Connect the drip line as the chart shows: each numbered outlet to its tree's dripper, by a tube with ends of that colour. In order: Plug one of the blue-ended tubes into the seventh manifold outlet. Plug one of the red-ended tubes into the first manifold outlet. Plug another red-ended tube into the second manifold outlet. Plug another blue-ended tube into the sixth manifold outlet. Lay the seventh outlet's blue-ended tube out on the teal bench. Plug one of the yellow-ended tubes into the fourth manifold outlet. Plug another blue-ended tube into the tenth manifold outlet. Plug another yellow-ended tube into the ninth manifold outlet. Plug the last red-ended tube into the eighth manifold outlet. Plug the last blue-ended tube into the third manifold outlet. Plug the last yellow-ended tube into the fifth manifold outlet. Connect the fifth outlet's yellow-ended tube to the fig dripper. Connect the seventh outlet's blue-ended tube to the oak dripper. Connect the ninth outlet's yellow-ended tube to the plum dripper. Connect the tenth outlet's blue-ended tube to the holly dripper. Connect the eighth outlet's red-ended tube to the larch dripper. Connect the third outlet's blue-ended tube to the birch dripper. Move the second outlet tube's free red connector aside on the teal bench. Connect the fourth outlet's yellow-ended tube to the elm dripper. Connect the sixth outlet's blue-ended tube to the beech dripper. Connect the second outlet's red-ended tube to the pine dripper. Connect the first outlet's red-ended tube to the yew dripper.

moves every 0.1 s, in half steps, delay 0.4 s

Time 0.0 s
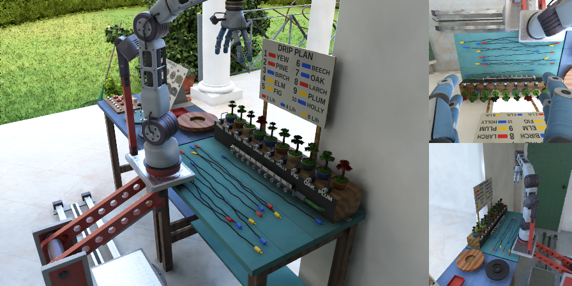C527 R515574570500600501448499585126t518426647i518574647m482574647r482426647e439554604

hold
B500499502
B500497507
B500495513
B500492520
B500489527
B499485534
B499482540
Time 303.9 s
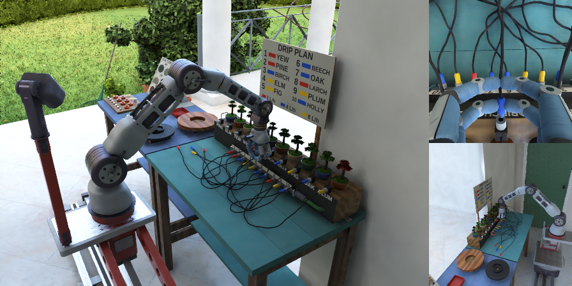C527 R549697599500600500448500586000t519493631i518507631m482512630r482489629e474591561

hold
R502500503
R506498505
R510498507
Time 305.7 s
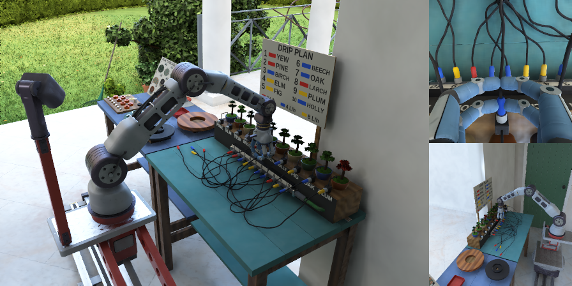C527 R552698601500600500448500586000t519493631i518507631m482511630r482489629e476594562

Rt500510491i500483487m500484489r500516490
Rt500498497i500499496m500497497r500503498
Rt500489500i500510499m500506500r500493501
Rt500488501i500513500m500508500r500492501
Rt500490501i500512501m500508501r500491501
Rt500496500i500506501m500504501r500496501
Rt500499500i500501500
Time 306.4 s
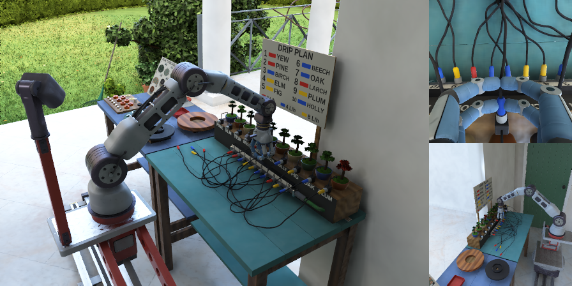C527 R552698601500600500448500586000t519493630i518507630m482511630r482489629e476594562

R500498500t500501500r500501500
R498488497i500499500m500499500
R493474498
R481456501501494502500
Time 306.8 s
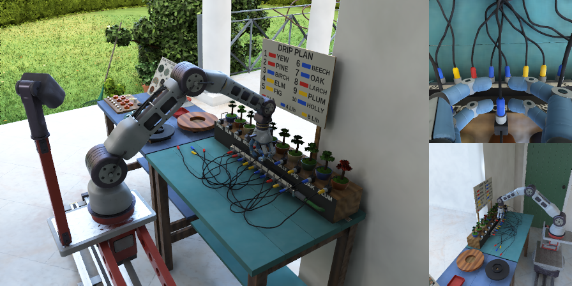C527 R552698601500600500448500586023t519480630i518519630m482519630r482480631e476594562

R468448511501488502500
R453468524502478503500
R442498540504468505500
R435510553506464505500
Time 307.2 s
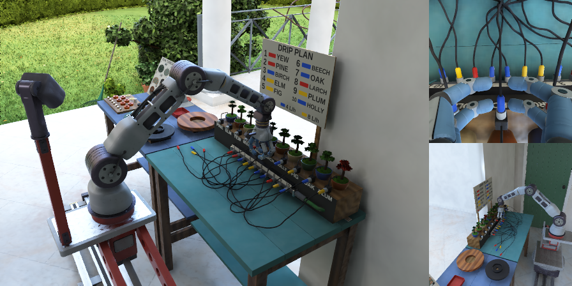C527 R551694601500600500448500585021t519481630i518518630m482518630r482481631e475592562

R430510564506464505500
R431506571504466505500
R430504577504470505500
R429502579504472505500
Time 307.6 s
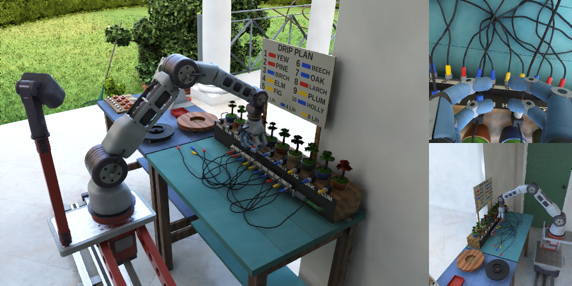C527 R540689607498600502433497574021t519482630i518518630m482518630r482481631e469587562

R430500581504474505500
R432500583502474506500
R430502581502474506500
R430508581502472506500
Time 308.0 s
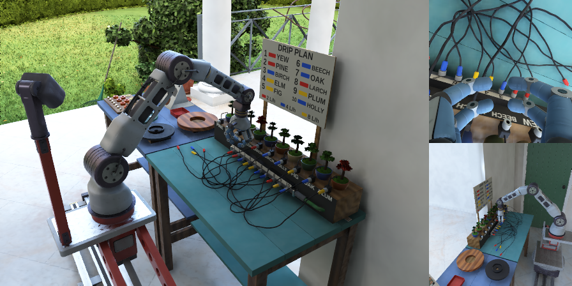C527 R525690623493600505418492556021t519482630i518518630m482518630r482481631e463585568

R432518580502472506500
R437536576502472506500
R441552568502470506500
R448568558502470506500
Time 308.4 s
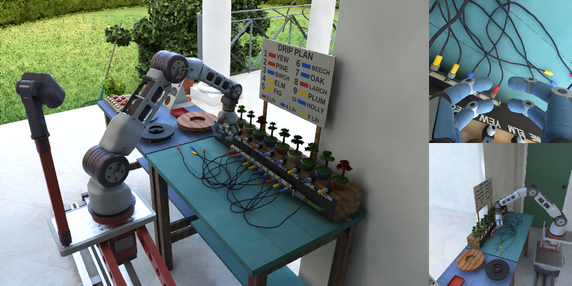C527 R510691640489599504409488539021t519482630i518518630m482518630r482481631e457587577

R455578550502472506500
R462580543502474506500
R466574535502476506500
R476554525501482504500
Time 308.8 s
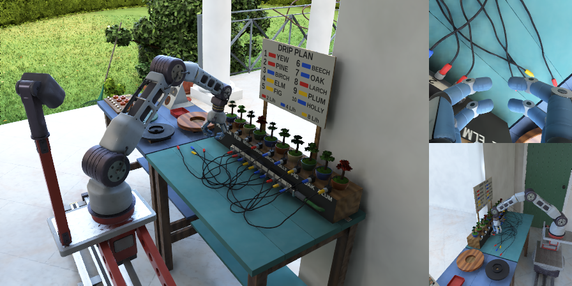C527 R497699656484599502403484518021t519482630i518518630m482518630r482481631e454593588

R486534515501490502500
R493516508
hold
R500500500500500500500
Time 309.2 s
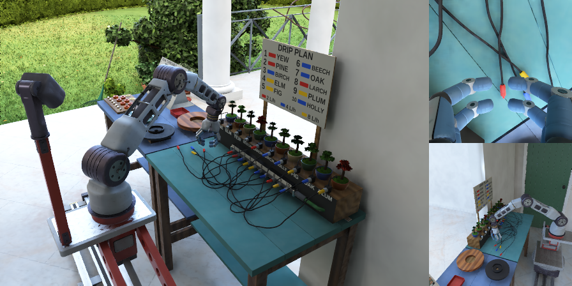C527 R489715664480598499402480499021t519482630i518518630m482518630r482481631e455605598

hold
R500502500
R499510498
R497520500500498500500
R493532500
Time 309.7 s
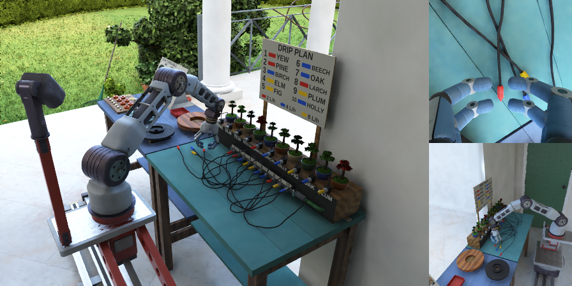C527 R488718666479598499402479496021t519482630i518518630m482518630r482481631e455608600

R491540502500498500500
R493536500
R496528501
R497514500
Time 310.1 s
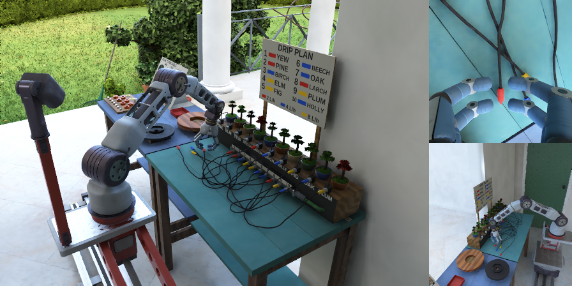C527 R488721666479598499402479496021t519482630i518518630m482518630r482481631e455609601

hold
R499506498500498500500t500499501
Rr500499501
hold
